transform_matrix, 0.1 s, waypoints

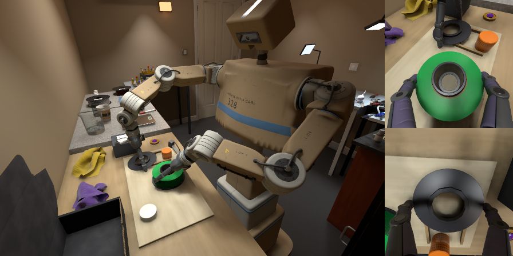R 497 -248 21, -10 1 -99, -14 -99 0, 126, tips 0 -78 144, 0 75 145. L 441 -73 48, 26 -65 -72, -93 -37 0, 121, tips 0 70 146, 0 -68 147. Base. Camera 665 495 542, -47 -76 -45, -84 54 -3
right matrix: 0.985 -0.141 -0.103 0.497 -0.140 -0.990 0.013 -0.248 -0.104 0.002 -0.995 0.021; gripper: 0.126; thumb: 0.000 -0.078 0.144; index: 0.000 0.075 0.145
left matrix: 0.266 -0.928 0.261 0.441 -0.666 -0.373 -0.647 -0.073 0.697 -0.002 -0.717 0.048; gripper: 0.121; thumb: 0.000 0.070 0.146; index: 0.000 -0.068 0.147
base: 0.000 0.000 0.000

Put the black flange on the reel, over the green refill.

right matrix: 0.983 -0.150 -0.102 0.496 -0.150 -0.989 0.012 -0.248 -0.103 0.003 -0.995 0.020; gripper: 0.122; thumb: 0.000 -0.070 0.147; index: 0.000 0.063 0.150
left matrix: 0.265 -0.928 0.262 0.442 -0.667 -0.372 -0.645 -0.073 0.696 -0.004 -0.718 0.048; gripper: 0.126; thumb: 0.000 0.073 0.146; index: 0.000 -0.071 0.147
base: 0.000 0.000 -0.001
